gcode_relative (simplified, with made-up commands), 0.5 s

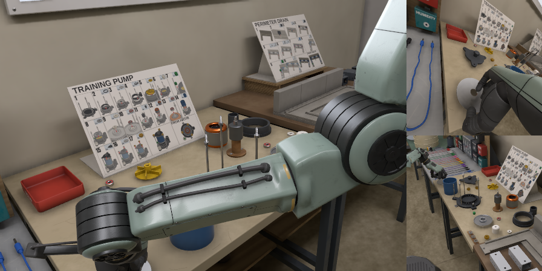R 395 420 32, 5 12 -99, 85 -53 -2, 29, tips 22 23 128, 22 90 130, 8 52 90, -13 48 80. Base. Camera -79 508 516, 78 -48 -40, -54 -84 -6

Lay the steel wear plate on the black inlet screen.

G91 G1 X0.1 Y0.1 Z-2.1 A0.0 B0.0 C0.0 S29.4
